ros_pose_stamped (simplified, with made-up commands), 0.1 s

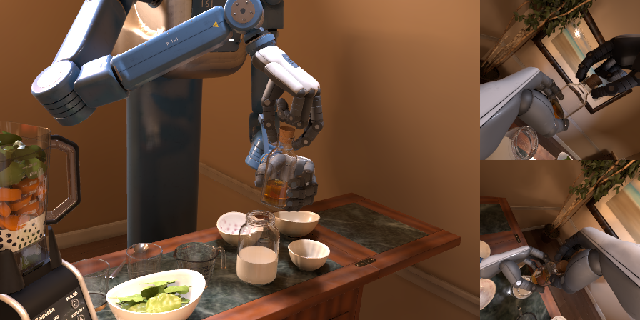R 699 -169 1273, -5 -4 -100, 83 55 -7, 36, tips 22 36 176, 33 95 178, 9 93 178, -14 57 94, -30 56 85. L 697 -182 1170, 50 -87 0, -87 -50 0, 52, tips 15 -28 176, 29 -102 178, 6 -100 178, -18 -99 172, -38 -71 148. Camera 1509 -935 1551, -75 59 -29, 60 79 6
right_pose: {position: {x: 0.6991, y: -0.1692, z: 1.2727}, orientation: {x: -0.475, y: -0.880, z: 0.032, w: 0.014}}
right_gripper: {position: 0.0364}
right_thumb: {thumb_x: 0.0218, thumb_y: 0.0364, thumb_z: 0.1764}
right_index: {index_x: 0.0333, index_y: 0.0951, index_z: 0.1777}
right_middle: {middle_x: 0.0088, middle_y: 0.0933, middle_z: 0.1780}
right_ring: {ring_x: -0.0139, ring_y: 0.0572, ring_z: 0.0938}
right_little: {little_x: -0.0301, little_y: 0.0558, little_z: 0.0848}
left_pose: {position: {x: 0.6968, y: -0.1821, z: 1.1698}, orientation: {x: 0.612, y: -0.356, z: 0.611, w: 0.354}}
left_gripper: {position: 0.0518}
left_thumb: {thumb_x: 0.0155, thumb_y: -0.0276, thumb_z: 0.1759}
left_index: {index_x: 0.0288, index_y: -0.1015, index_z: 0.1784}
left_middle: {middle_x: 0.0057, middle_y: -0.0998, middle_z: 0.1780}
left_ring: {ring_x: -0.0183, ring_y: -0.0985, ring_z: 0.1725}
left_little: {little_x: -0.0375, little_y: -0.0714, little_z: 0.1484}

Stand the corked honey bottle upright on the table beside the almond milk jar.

right_pose: {position: {x: 0.6990, y: -0.1696, z: 1.2727}, orientation: {x: -0.475, y: -0.879, z: 0.032, w: 0.014}}
right_gripper: {position: 0.0319}
right_thumb: {thumb_x: 0.0217, thumb_y: 0.0394, thumb_z: 0.1764}
right_index: {index_x: 0.0333, index_y: 0.0911, index_z: 0.1777}
right_middle: {middle_x: 0.0092, middle_y: 0.0947, middle_z: 0.1779}
right_ring: {ring_x: -0.0139, ring_y: 0.0578, ring_z: 0.0930}
right_little: {little_x: -0.0301, little_y: 0.0559, little_z: 0.0845}
left_pose: {position: {x: 0.6973, y: -0.1818, z: 1.1703}, orientation: {x: 0.613, y: -0.356, z: 0.610, w: 0.354}}
left_gripper: {position: 0.0368}
left_thumb: {thumb_x: 0.0214, thumb_y: -0.0648, thumb_z: 0.1671}
left_index: {index_x: 0.0288, index_y: -0.0800, index_z: 0.1733}
left_middle: {middle_x: 0.0058, middle_y: -0.0892, middle_z: 0.1749}
left_ring: {ring_x: -0.0179, ring_y: -0.0964, ring_z: 0.1723}
left_little: {little_x: -0.0342, little_y: -0.0709, little_z: 0.1479}
